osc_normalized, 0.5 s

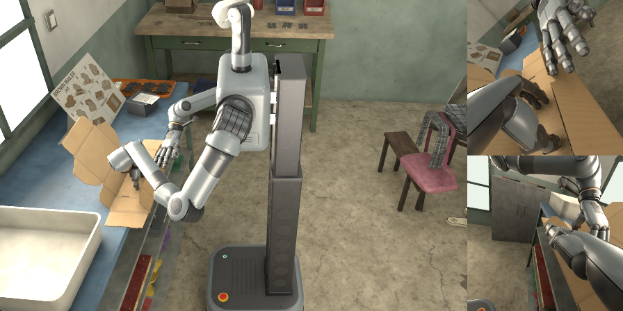R 317 -106 870, -25 35 -90, 53 83 18, 29, tips 57 103 74, 33 143 97, 6 154 100, -22 149 91. L 468 -5 859, -1 -1 -100, -6 100 -1, 57, tips 17 -12 124, 27 -85 125, 6 -87 125, -16 -85 121. Base. Camera 38 1290 1981, 3 -79 -61, -100 -2 -2

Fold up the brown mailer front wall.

[-0.311, 0.126, -0.171, 0.305, -0.333, -0.180, 0.40, 0.000, 0.000, 0.000, 0.000, 0.000, 0.000, 0.000, -0.010, 0.015, -0.001, -0.007, 0.010, 0.000, 0.000, 0.000, 0.000, 0.000, 0.000, -0.13, 0.001, 0.020, -0.001, 0.000, 0.000, 0.000, 0.000, 0.011, -0.002, 0.000, 0.000, 0.000, 0.000, 0.000, 0.000]
